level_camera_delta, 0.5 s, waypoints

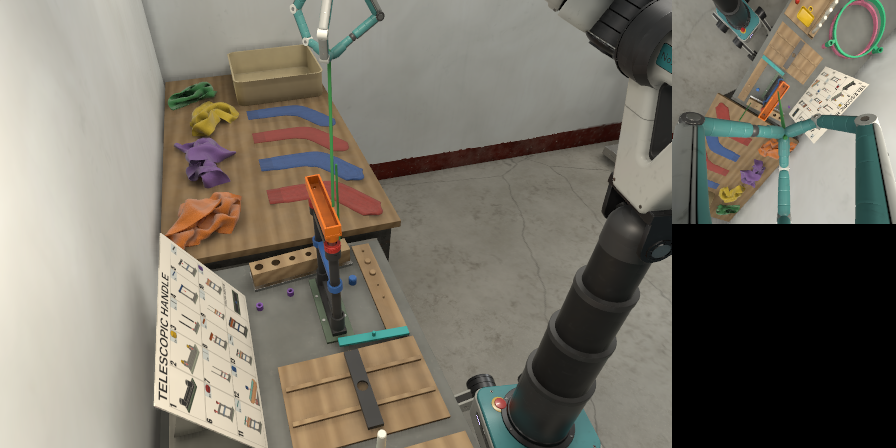R -17 303 727, -8 100 -3, -93 -9 -35, 1, tips 0 -6 166, 7 4 167, -7 4 167. Base. Camera 951, -1 65 76, 100 2 0

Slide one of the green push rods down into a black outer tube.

R504509475499495501499t500505498i492495495m508496495 B500500500
